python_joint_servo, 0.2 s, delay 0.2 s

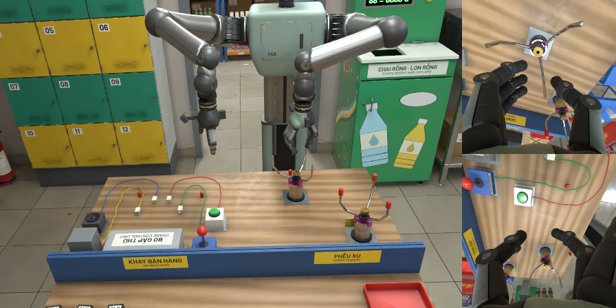R joints 115 42 -121 102 -72 15 -50, 540 -259 299, 0 0 -100, -95 -31 0, 38, tips 0 -29 145, 23 103 129, 0 27 146, -23 103 129. L joints 103 21 -110 114 -70 6 112, 440 54 247, -1 -2 -100, -33 94 -2, 36, tips 0 28 145, 23 -26 147, 0 -26 146, -23 -26 146. Torso joints 904. Base. Camera 1760 -17 996, -85 -12 -51, -11 99 -5
right.servo_j([2.010, 0.725, -2.116, 1.779, -1.260, 0.263, -0.875])
right.gripper.move(0.038)
right.move_thumb(0.000, -0.029, 0.145)
right.move_index(0.023, 0.103, 0.129)
right.move_middle(0.000, 0.027, 0.146)
right.move_ring(-0.023, 0.103, 0.129)
left.servo_j([1.803, 0.358, -1.915, 1.983, -1.222, 0.105, 1.946])
left.gripper.move(0.036)
left.move_thumb(0.000, 0.028, 0.145)
left.move_index(0.023, -0.026, 0.147)
left.move_middle(0.000, -0.026, 0.146)
left.move_ring(-0.023, -0.026, 0.146)
torso.move(0.904)
base.move(0.000, 0.000, 0.000)

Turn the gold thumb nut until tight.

right.servo_j([2.010, 0.721, -2.117, 1.778, -1.262, 0.262, -0.874])
right.gripper.move(0.039)
right.move_thumb(0.000, -0.029, 0.144)
left.servo_j([1.759, 0.294, -1.931, 1.967, -1.227, 0.051, 2.462])
